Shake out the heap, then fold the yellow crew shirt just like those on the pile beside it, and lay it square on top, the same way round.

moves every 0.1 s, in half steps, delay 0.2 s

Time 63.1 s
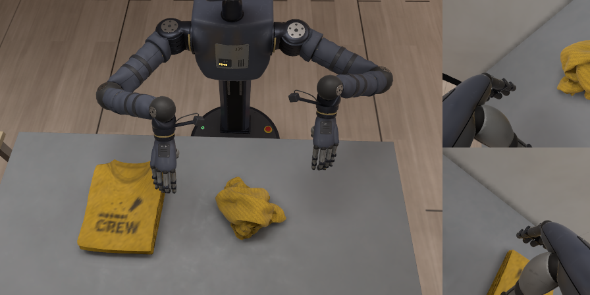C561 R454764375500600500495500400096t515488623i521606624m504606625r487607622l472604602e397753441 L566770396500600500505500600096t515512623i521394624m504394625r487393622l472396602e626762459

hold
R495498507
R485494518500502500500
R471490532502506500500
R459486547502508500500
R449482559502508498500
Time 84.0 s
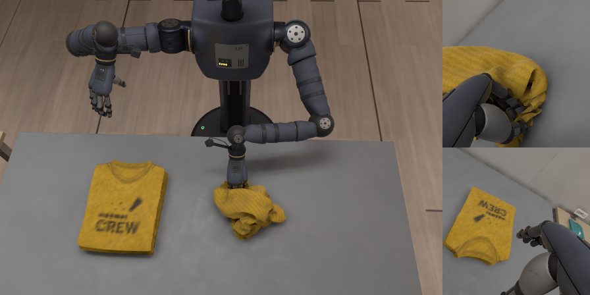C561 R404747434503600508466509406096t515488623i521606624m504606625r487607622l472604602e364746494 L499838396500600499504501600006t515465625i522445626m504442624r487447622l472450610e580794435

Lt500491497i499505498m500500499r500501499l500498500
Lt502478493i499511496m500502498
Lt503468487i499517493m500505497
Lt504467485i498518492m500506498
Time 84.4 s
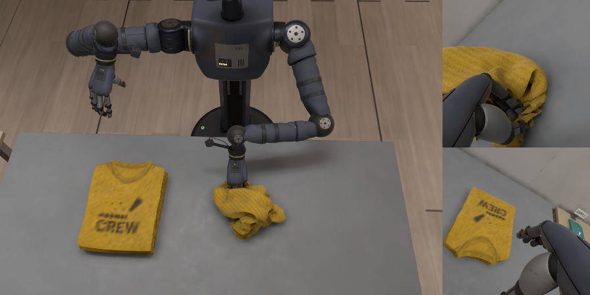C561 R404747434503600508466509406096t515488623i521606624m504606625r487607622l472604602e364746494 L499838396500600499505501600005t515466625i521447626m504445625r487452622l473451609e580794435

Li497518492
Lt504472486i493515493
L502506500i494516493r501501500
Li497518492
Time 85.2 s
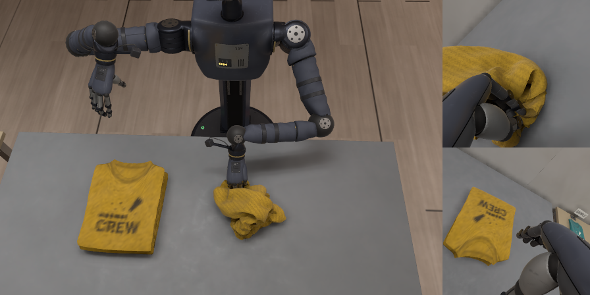C561 R404747434503600508466509406096t515488623i521606624m504606625r487607622l472604602e364746494 L499838396500600500505500600000t512458623i522448626m504445624r488450622l472449609e580794435

Lm501506498
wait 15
L502496500
L502486500
L502470500
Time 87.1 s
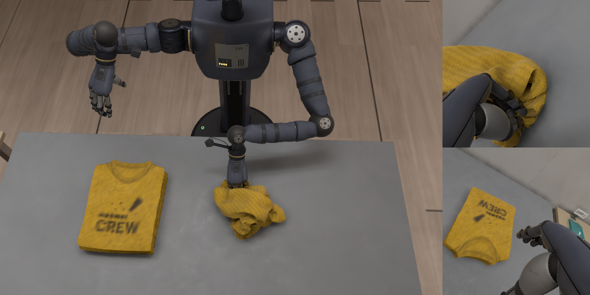C561 R404747434503600508466509406096t515488623i521606624m504606625r487607622l472604602e364746494 L499838396500600500504500600000t512458623i523448626m504445624r487450622l472450609e580794435

L504454501
L506444501
L506438501
L506434499498500500500
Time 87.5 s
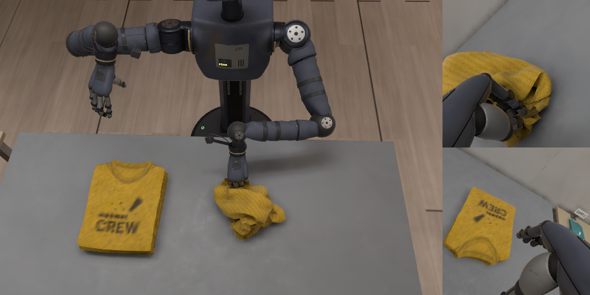C561 R404747433503600508466509406096t515488623i521606624m504606625r487607622l472604602e364746494 L500830397500600500505500600000t512458623i523448626m504445624r488451622l472450609e581791434

L506434499e504466484
L506436501496500499500e504466486
L506436501496500501500e504468488
L508436501496500501500
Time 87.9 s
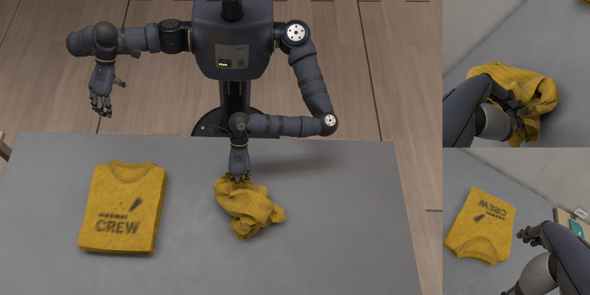C561 R404747433503600508466509406096t515488623i521606624m504606625r487607622l472604602e364746494 L501816396500600498504502600000t512458623i523448626m504445624r488451622l472450609e581785431

L510436499496500499500
L510436501496500499500
L510436501496500499500
L510442499496500499500
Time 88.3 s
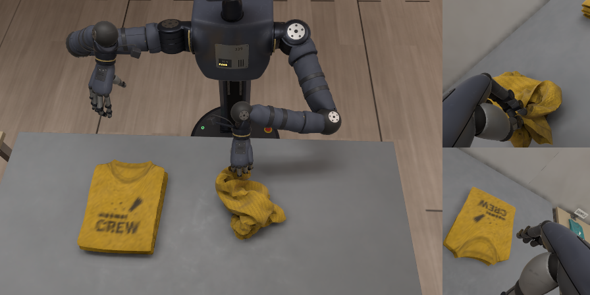C561 R405747433503600508466509406096t515488623i521606624m504606625r487607622l472604602e364746494 L503802396500600495504505600000t512458623i523448626m504445624r488451622l472450609e582778429

L508452501496502499500e507460493
L506464501e511454493
L506474501e508466497
L504486499e506482499
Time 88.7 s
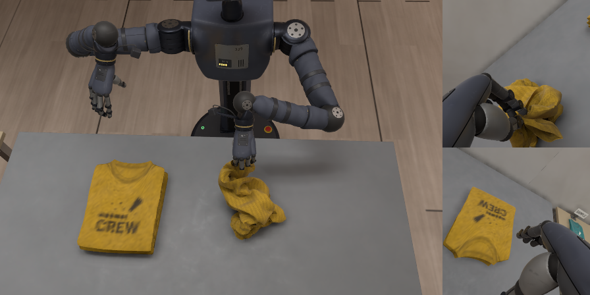C561 R404747433503600508466509406096t515488623i521606624m504606625r487607622l472604602e364746494 L505790396500600491505509600000t512458623i523448626m504445624r488451622l472450609e583771427

Le500498500
hold
hold
hold
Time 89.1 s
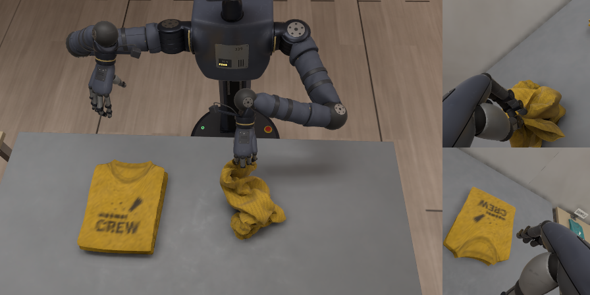C561 R405747433503600508466509406096t515488623i521606624m504606625r487607622l472604602e364746494 L506787396500600492505508600000t512458623i523448626m504445624r488451622l472450609e584767427

L500500502
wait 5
L502484498496500501500e508476499
L505466495494502501500e512454500
L509446491492504501500e512452502
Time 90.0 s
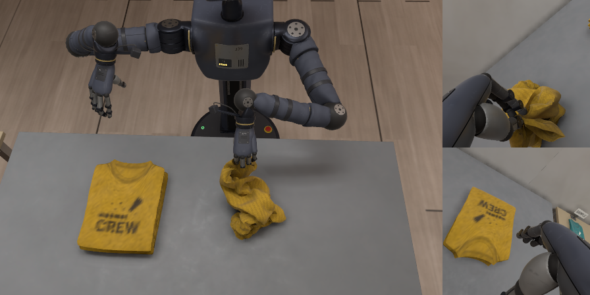C561 R404747433503600508466509406096t515488623i521606624m504606625r487607622l472604602e364746494 L505787396500600492505508600000t512458623i523448626m504445624r488451622l472450609e584767427

Re500502500 L512430490490504501500e512458502
L514414490488506502500e512460502
L514402488488508502500e511452506
Re500498500 L514396486486508502500
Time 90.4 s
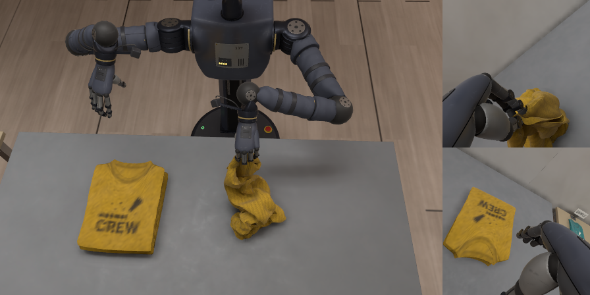C561 R405747434503600508466509406096t515488623i521606624m504606625r487607622l472604602e363746495 L507776394499599485507515599000t512458623i523448626m504445624r488451622l472450609e587757427

L516398486486508502500
L516398488486506502500
L514402490486506502500
L514398488486508502500
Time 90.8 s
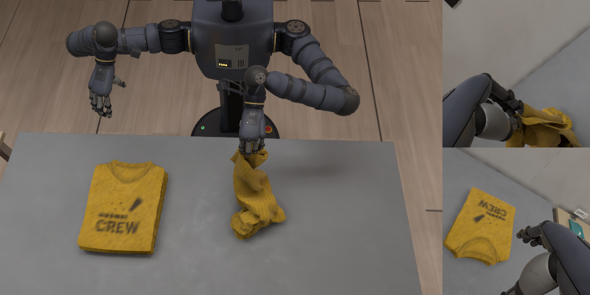C561 R405747433503600508466509406096t515488623i521606624m504606625r487607622l472604602e364746494 L510754391496597475513525596000t512457623i523448626m504445624r488451622l472450609e590746428

L514398488486508502500
L514400490485508504500
L516400490485506504500
L516398490483506504500
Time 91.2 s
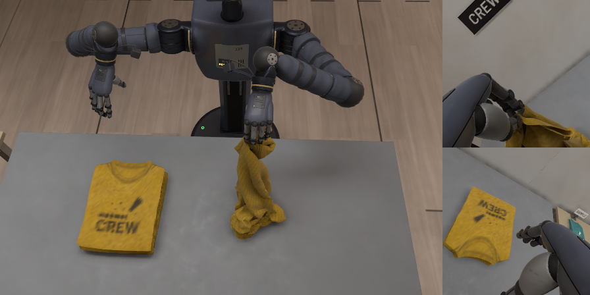C561 R404747433503600508466509406096t515488623i521606624m504606625r487607622l472604602e364746494 L513731388493594465517535592000t512457623i523448626m504445624r488451622l472450609e590737430

L513398492483506504500
L513398492483506504500e496458514
L513398492483506506500e496458516
L513400492483506506500e492462513
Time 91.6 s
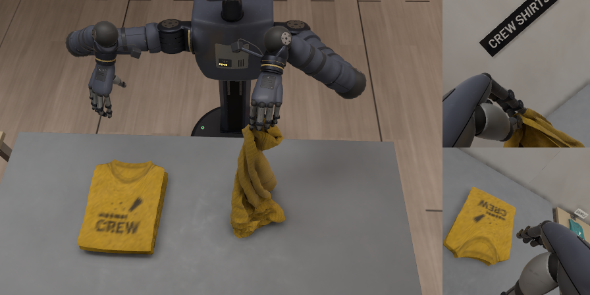C561 R405747433503600508466509406096t515488623i521606624m504606625r487607622l472604602e364746494 L516709385489589455521546586000t512457623i523448626m504445624r488451622l472450609e589729432

L515400492485506506500e488462512
L515398492485506506500e480466509
L513398492483506506500
L513400492483506504500
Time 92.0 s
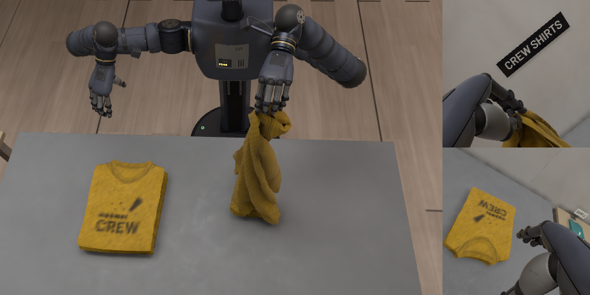C561 R405747433503600508466509406096t515488623i521606624m504606625r487607622l472604602e364746494 L519686383483582446523557579000t512457623i523448626m504445624r488451622l472450609e587719435

L513400494483506504500
L513398494483506506500
L513400494483506506500
L511410495483506506500
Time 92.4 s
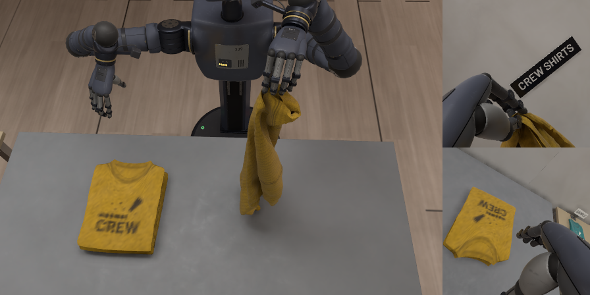C561 R404747433503600508466509406096t515488623i521606624m504606625r487607622l472604602e364746494 L522663380478575438524566571000t512457623i523448626m504445624r488451622l472450609e581711438

L511424495485504504500
L508442497490504503500
L506460499493502503500
L502478498
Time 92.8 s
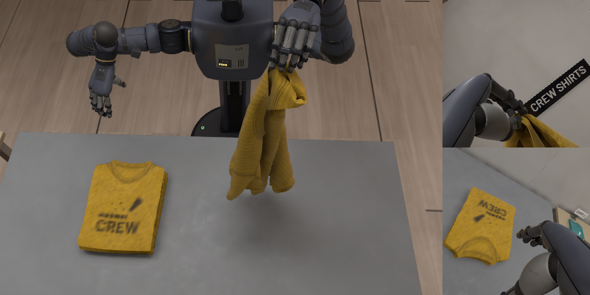C561 R404747433503600508466509406096t515488623i521606624m504606625r487607622l472604602e364746494 L524643379472567431525574562000t512457623i523448626m504445624r488451622l472450609e574701443

L502492500498500502500
L500500500
hold
hold
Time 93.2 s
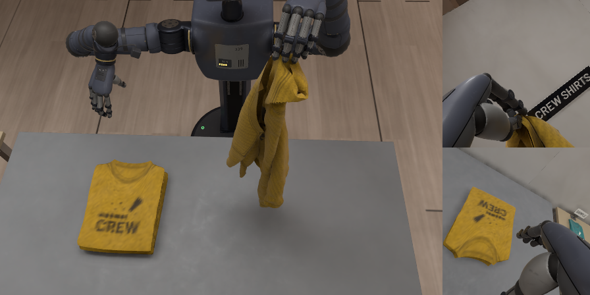C561 R404747434503600508466509406096t515488623i521606624m504606625r487607622l472604602e364746494 L525637378471564429525576560000t512457623i523448626m504445624r488451622l472450609e572698446

hold
hold
hold
hold
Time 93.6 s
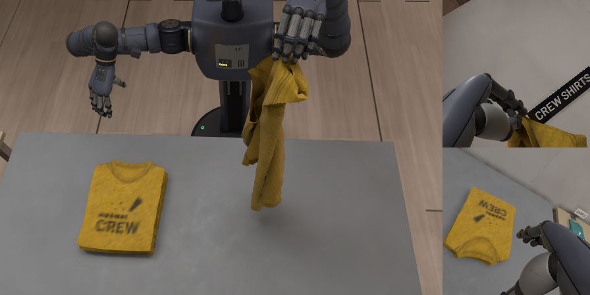C561 R405747433503600508466509406096t515488623i521606624m504606625r487607622l472604602e364746494 L525638378470564429525577559000t512457623i523448626m504445624r488451622l472450609e572698445

hold
hold
hold
hold
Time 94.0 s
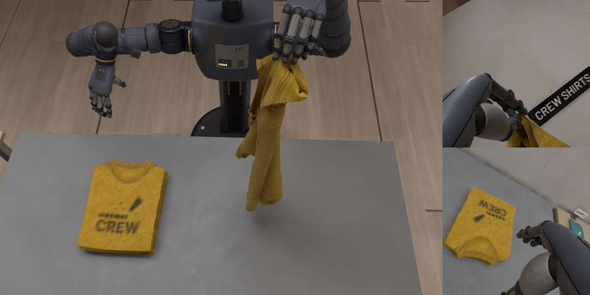C561 R405747433503600508466509406096t515488623i521606624m504606625r487607622l472604602e364746494 L525638378470564429525577559000t512457623i523448626m504445624r488451622l472450609e572698445

hold
hold
hold
hold
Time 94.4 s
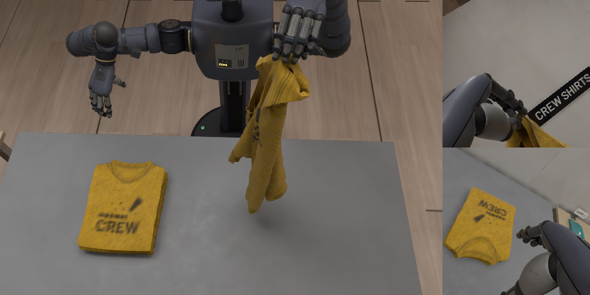C561 R404747433503600508466509406096t515488623i521606624m504606625r487607622l472604602e364746494 L525638378470564429525577559000t512457623i523448626m504445624r488451622l472450609e572698445

hold
hold
hold
hold
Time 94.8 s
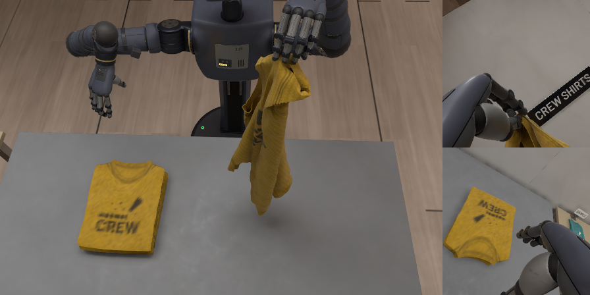C561 R405747433503600508466509406096t515488623i521606624m504606625r487607622l472604602e364746494 L525638378470564429525577559000t512457623i523448626m504445624r488451622l472450609e572698445

hold
hold
hold
hold
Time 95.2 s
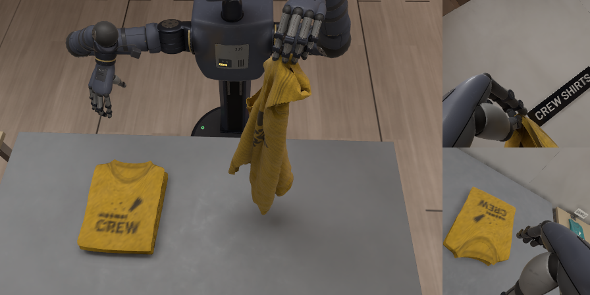C561 R405747433503600508466509406096t515488623i521606624m504606625r487607622l472604602e364746494 L525638378470564429525577559000t512457623i523448626m504445624r488451622l472450609e572698445

hold
hold
hold
hold
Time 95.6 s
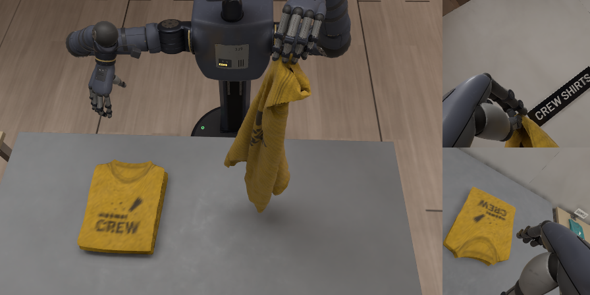C561 R405747433503600508466509406096t515488623i521606624m504606625r487607622l472604602e364746494 L525638378470564429525577559000t512457623i523448626m504445624r488451622l472450609e572698445

hold
hold
hold
hold
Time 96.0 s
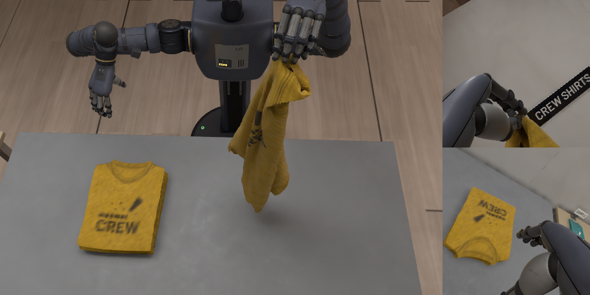C561 R405747433503600508466509406096t515488623i521606624m504606625r487607622l472604602e364746494 L525638378470564429525577559000t512457623i523448626m504445624r488451622l472450609e572698445

hold
hold
hold
hold
